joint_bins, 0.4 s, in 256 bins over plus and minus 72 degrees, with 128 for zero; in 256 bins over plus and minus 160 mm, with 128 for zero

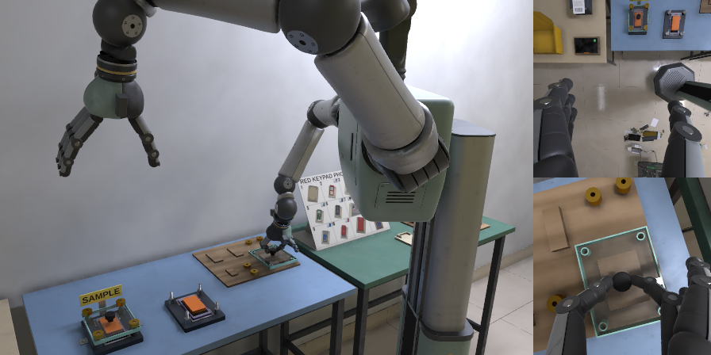R joints 48 82 -108 110 -30 -51 -96, 283 -548 831, 16 -44 -88, -93 -36 1, 21, tips 0 -20 144, 23 89 139, 0 18 146, -23 89 140. L joints 143 37 -124 85 -79 39 164, 591 257 1387, 20 -17 -97, -87 -49 -9, 126, tips 0 76 145, 23 -74 147, 0 -74 147, -23 -74 147. Torso joints 881. Base. Camera 337 1012 1588, -2 -96 -29, -100 1 1

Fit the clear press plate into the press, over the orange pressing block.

131 134 131 135 120 127 131 12 128 128 128 128 123 131 128 128 128 128 121 132 128 128 128 128 128 128 128 255 128 128 128 128 128 128 128 128 128 128 128 128 128 128 128 128
